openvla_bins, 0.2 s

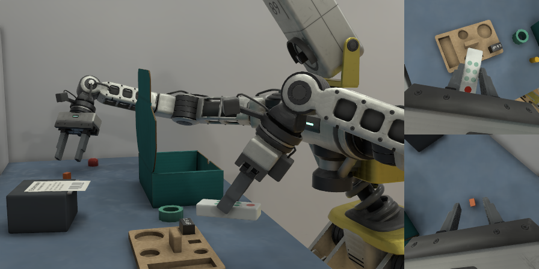R -353 57 1291, -16 90 -42, -96 -5 27, 48. L 44 106 779, -52 79 31, 32 -15 94, 33. Base. Camera 329, 0 -99 -16

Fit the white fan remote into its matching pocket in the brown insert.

128 128 128 128 128 128 111 122 129 119 128 107 126 53 128 128 128
